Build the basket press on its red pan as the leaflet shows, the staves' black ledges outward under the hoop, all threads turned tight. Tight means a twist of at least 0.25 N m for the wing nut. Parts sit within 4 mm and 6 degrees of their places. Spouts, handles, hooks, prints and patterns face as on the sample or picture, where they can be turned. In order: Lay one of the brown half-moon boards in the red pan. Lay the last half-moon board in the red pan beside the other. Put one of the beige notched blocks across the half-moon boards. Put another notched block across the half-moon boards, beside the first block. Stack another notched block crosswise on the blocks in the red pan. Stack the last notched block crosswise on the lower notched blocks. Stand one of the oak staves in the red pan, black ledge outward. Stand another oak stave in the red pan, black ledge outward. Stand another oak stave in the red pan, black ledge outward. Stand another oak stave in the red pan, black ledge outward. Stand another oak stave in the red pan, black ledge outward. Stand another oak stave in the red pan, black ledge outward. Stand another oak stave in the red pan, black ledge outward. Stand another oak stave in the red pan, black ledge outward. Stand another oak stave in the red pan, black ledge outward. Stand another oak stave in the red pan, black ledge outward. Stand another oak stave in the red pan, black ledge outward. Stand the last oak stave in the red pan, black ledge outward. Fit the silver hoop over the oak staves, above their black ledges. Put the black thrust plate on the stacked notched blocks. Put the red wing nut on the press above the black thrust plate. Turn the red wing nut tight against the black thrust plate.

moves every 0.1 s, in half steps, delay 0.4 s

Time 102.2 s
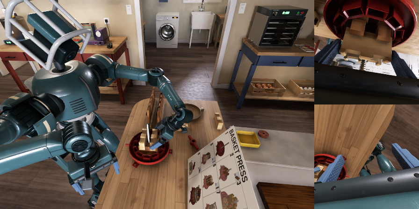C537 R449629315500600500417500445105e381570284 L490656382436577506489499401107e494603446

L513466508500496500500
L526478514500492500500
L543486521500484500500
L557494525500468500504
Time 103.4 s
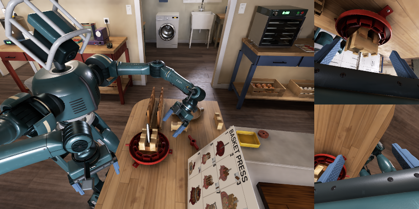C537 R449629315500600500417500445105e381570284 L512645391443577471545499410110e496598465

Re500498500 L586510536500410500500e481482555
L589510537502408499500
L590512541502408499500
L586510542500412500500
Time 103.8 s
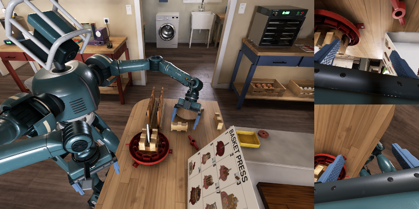C537 R449629315500600500417500445105e381570284 L531647397475577441591499460110e493598484

L579510540500418500500
L574510538500422500500
L571512541500422500500
L570512544499424498500e514492461
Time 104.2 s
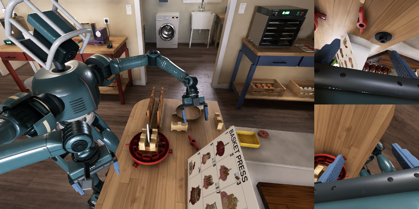C537 R449629315500600500417500445105e381570284 L550649406518577439596499527110e490594494

L575514546501424497500e517516456
L581520552502426499500e520522440
L579522551500440500500
L571526546500460500500
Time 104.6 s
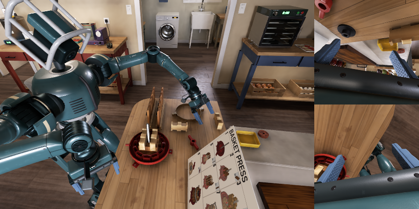C537 R449629315500600500417500445105e381570284 L567652415549577459564500577110e491586490

L554528534500480500500
L532528521500492500500
L514520510
hold
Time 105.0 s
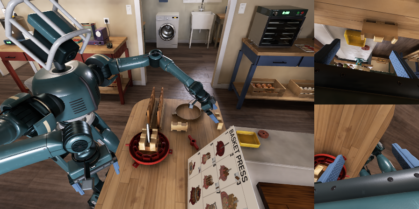C537 R449629315500600500417500445105e381570284 L584655426563577489518500598110e495590478

hold
L500502500
hold
hold
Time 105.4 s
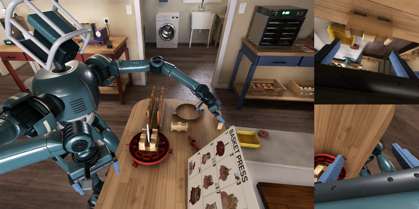C537 R449629315500600500417500445105e381570284 L592661431564577495509500600110e496597472

L497506499500498500500
L493516498500494500500
L493534498
L497546499500498500500
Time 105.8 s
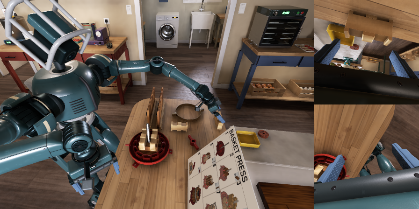C537 R449629315500600500417500445105e381570284 L593661431564577494509500600110e496597472

L500540500
L500526500
L500512500
hold
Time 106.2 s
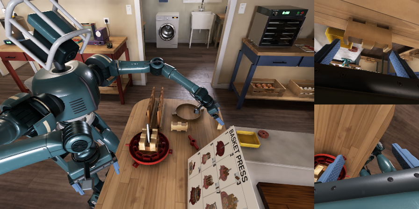C537 R449629315500600500417500445105e381570284 L592666431564577496506500600110e496598471

hold
L500498500500500500472
hold
hold
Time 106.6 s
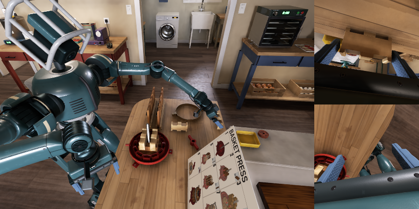C537 R449629315500600500417500445105e381570284 L592671431564577496506500600110e496602469

hold
hold
hold
hold
hold
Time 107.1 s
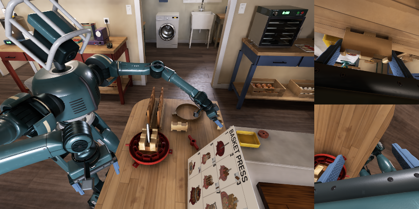C537 R449629315500600500417500445105e381570284 L592671430564577496506500600096e496602469

L500488500
L497478499
L492468494
L482464485500502500500
L464460468500508500500
L446460453500514500500
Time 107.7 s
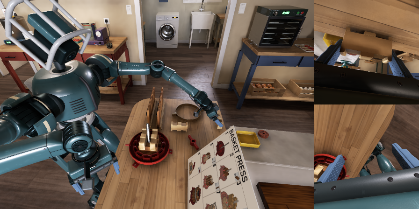C537 R449629315500600500417500445105e381570284 L592669430564576496506500600096e496602469

L428458438500526500500e492454532
L417456429500538500500e490452533
L409456421500548500500
L406458418499554503500
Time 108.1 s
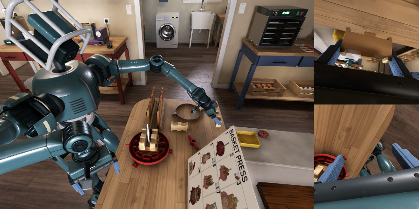C537 R449629315500600500417500445105e381570284 L585661425564576494510500600096e496595473

L404460417499558503500
L401460415500558500500e492478513
L399462416500556500500e494476502
L397462417499558503500e497482497
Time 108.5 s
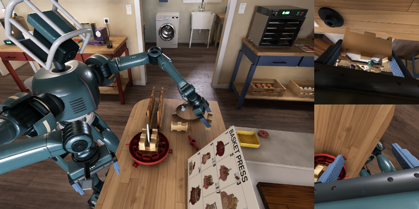C537 R449629315500600500417500445105e381570284 L567652410560576475539499592096e494586481

L399464421499558503500e499488492
L395466422500558500500
L390468426500556500500
L387470431500556500500
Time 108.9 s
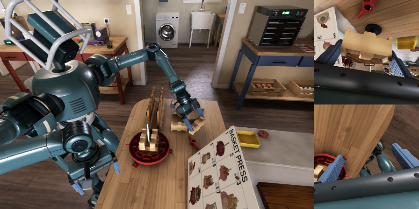C537 R449629315500600500417500445105e381570284 L545644392544577453574500568096e492581484

L384476440498556501500
L382484452499552503500
L387496471501542502500
L396508491500530500500e501496496
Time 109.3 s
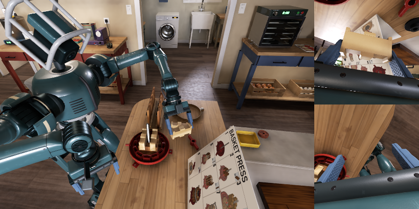C537 R449629315500600500417500445105e381570284 L521636375520577439595499531096e492579481

L417520516500518500500e496494514
L439528532500508500500
L464526531
L482516521
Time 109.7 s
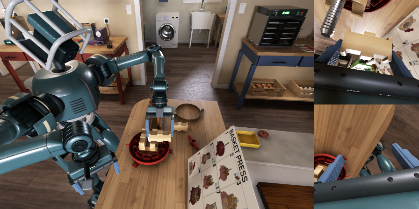C537 R449629315500600500417500445105e381570284 L496634367497577436600500496096e493580476

L493508511
hold
hold
hold
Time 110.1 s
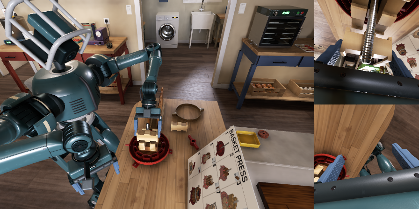C537 R449629315500600500417500445105e381570284 L484639372494577437599500490096e492580480

L500502500
L501504504498502501500
L502508506
L502508506
L501510504
L501510502
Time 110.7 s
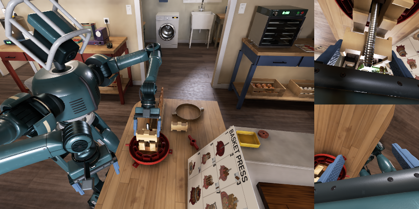C537 R449629315500600500417500445105e381570284 L484640373494577437599500490096e492580481

L500510500
L500510500
L500510500
L500512500
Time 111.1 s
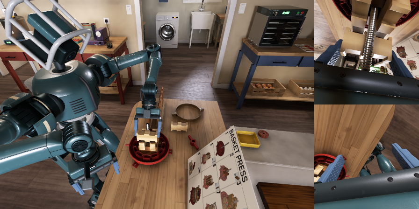C537 R449629315500600500417500445105e381570284 L484642374493577436599500489096e492582482

L500512500
L500512500
L500508500
hold
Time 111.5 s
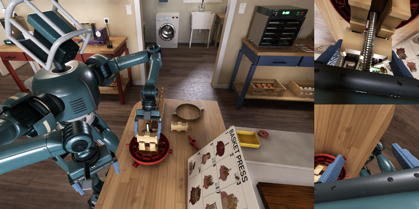C537 R449629315500600500417500445105e381570284 L484645374493577436599500489096e493583482

hold
L500500500500500500500
hold
hold
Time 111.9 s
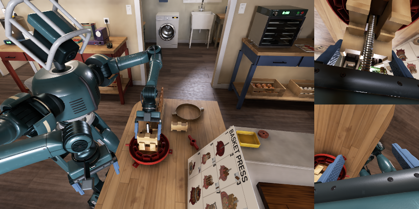C537 R449629315500600500417500445105e381570284 L484647374493576436599500489096e493584482

hold
L500500500500500500511
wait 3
L500496500
L500488500
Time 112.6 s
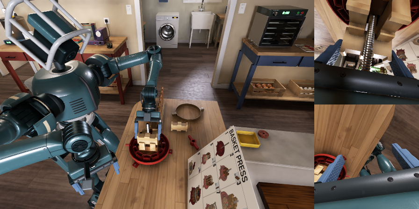C537 R449629315500600500417500445105e381570284 L484647374493576436599499489102e493584482

L501476502
L501464502
L503456503
L510460509503500501500
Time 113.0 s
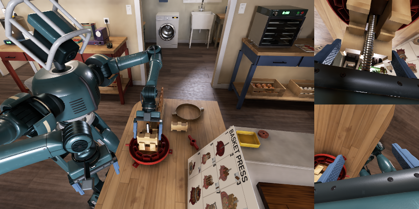C537 R449629315500600500417500445105e381570284 L484646374493576436599499489107e493584482

L522462522506500500500
L540458537512500498500
L552460552518500498504
L562476563527500497500
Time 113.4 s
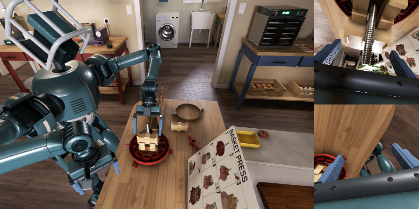C537 R449629315500600500417500445105e381570284 L484638375493577436599500489107e492581483

L571496571533500497500e492482507
L578524579539500497500e497486497
L579548581541500496500e503498490
L576568580540500495500e509506482
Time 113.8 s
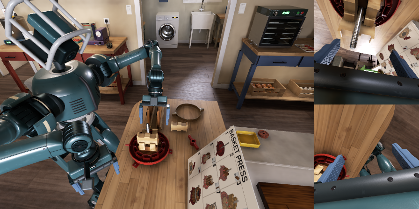C537 R449629315500600500417500445105e381570284 L494629384494583445599500489110e489578489

L571582577542500494500
L564586569540500495500
L556584559533500497500
L546576548522500497500
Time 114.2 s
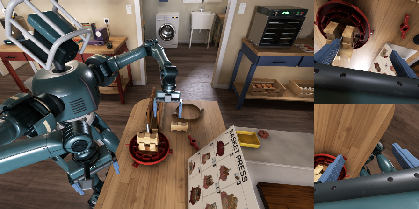C537 R449629315500600500417500445105e381570284 L511636401496596471599500489110e489576489

L534560537512500498500
L522540522
L512524511
L506510504
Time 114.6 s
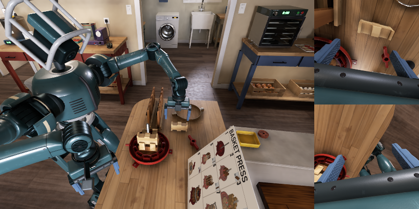C537 R449629315500600500417500445105e381570284 L524654416499600497599501489110e492580483

hold
hold
L497508497499500498500
L496520495
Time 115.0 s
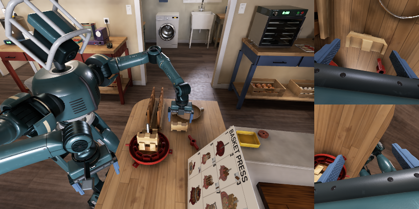C537 R449629315500600500417500445105e381570284 L529662420499600501599501489110e493585482

L497536499497500499500
L500546500e504518494
L500540500e504514492
L499526498e503506490
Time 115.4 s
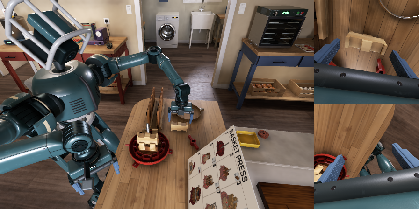C537 R449629315500600500417500445105e381570284 L528663420500600500599500489110e493585482

L500514500e501506497
hold
hold
L500498500500500500472
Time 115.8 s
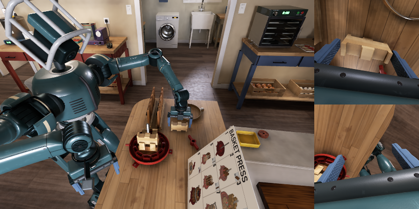C537 R449629315500600500417500445105e381570284 L528672420501600499599499489110e494589481

hold
hold
hold
hold
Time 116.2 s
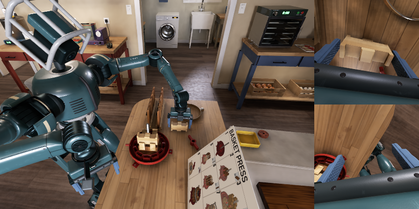C537 R449629315500600500417500445105e381570284 L528673420501600499599499489110e494589481

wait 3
L500490500
L497478499
L492464496
L485456493
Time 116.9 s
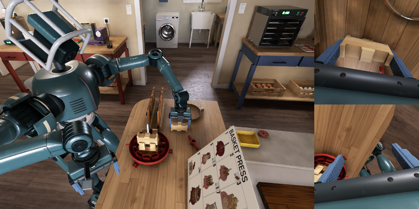C537 R449629315500600500417500445105e381570284 L528673420501600499599499489096e494589481

L466446482
L446440472
L426434462
L415434455e493454486
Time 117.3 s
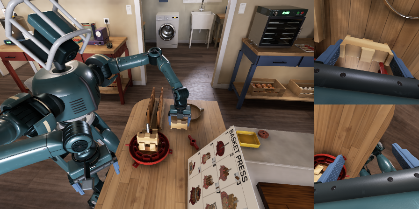C537 R449629315500600500417500445105e381570284 L527667419501600499599499489096e493587482

L409434451503500501500e493452475
L408440449e495458466
L412450446e496466459
L419460443e496468451
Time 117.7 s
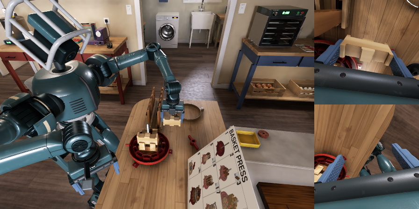C537 R449629315500600500417500445105e381570284 L514654412501600499599499489096e492580483

L436478444e498476446
L457496447
L476506460
L489510474
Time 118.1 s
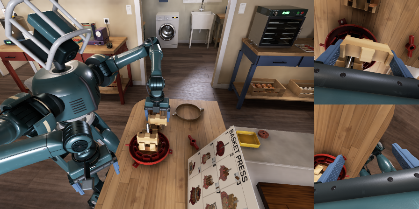C537 R449629315500600500417500445105e381570284 L494642401500600500599500489096e491571476

L497506486
hold
L500500500
hold
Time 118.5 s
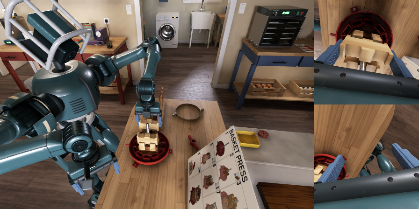C537 R449629315500600500417500445105e381570284 L485641391500600501599500489096e491568464

hold
L501504497
L501506496498500501500
L501508496
L501510497497500499500
L501510497
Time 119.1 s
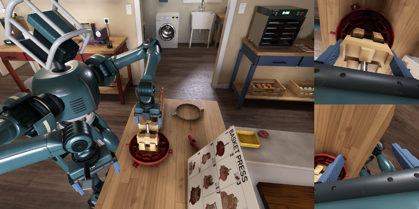C537 R449629315500600500417500445105e381570284 L485642390500600500599500489096e491568463

L500510500
L500512500
L500512500
L500510500
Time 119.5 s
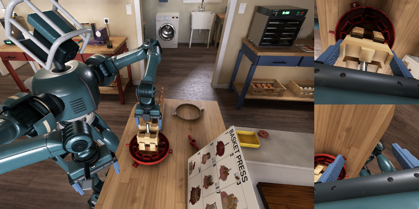C537 R449629315500600500417500445105e381570284 L486643389500600499599500489096e491569462

L500510500
L500512500
L500510500
L498506501
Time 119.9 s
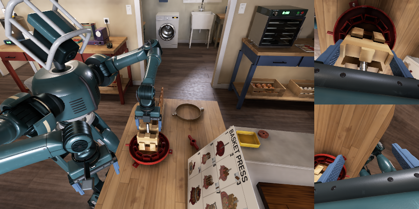C537 R449629315500600500417500445105e381570284 L486646389500600499599500489096e492570462

hold
hold
L500500500
hold
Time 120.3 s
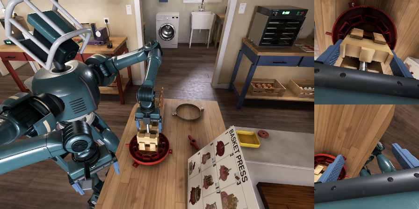C537 R449629315500600500417500445105e381570284 L486648389500600499599500489096e492571461

hold
hold
L500500500500500500511
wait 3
L500496500
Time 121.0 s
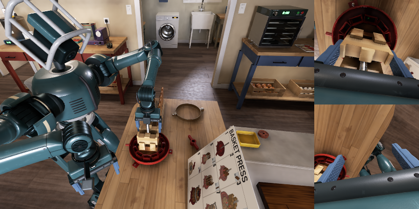C537 R449629315500600500417500445105e381570284 L486648389500600499599500489096e492571462

L500486500
L500474500
L500462500
L499456504
L500464517
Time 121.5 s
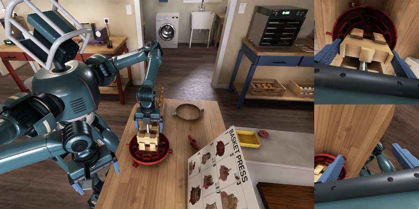C537 R449629315500600500417500445105e381570284 L486648389500600499599500489107e492571462

L503474533
L504480556
L504484579500500500460
L504488604502500499460e478500603
